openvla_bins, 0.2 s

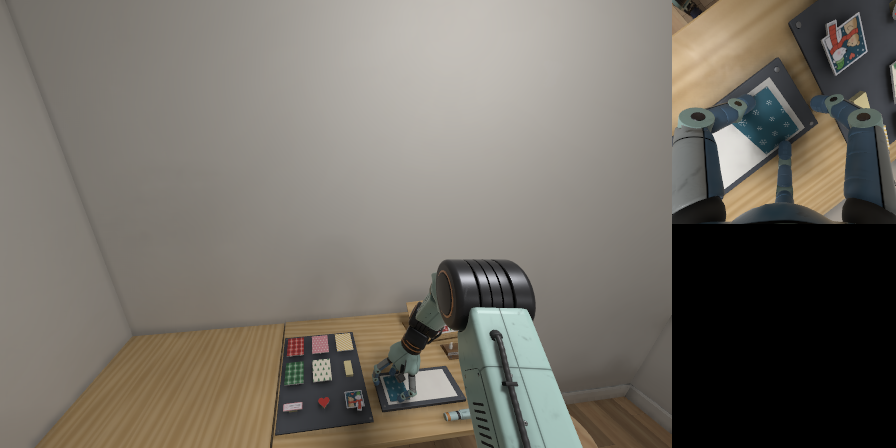R 166 490 726, -32 90 29, -54 -43 73, 72, tips 0 -45 146, 36 21 147, -38 24 146. Base. Camera 739, 0 -94 -34

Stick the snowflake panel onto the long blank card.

128 128 128 128 128 128 151 128 125 128 130 129 128 126 130 128 128 128 128
